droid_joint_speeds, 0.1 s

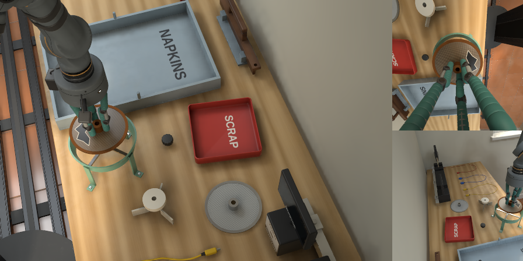R joints 47 -87 36 130 -4 17 -90, 389 72 165, 0 0 -100, -81 -59 0, 22. Torso joints 866. Camera 452 -657 1187, 12 53 -84, 96 -28 -4

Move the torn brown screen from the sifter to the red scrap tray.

[-0.08, 0.25, -0.15, -0.16, -0.09, 0.35, -0.27, 0.88, 0.000]
